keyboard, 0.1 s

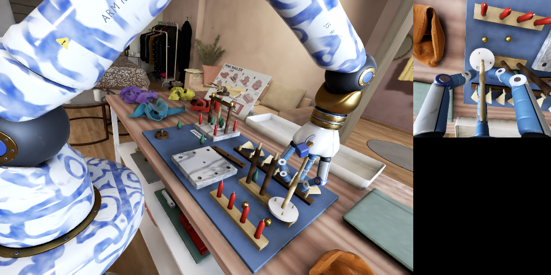R 262 271 355, 0 100 1, -25 -1 97, 26, tips 0 -21 146, 18 10 147, -18 11 147. Base. Camera 408, 7 47 88, 99 -14 0

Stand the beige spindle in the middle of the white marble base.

> x10 thumb 0 2 0 index -1 -1 0 middle 1 0 0
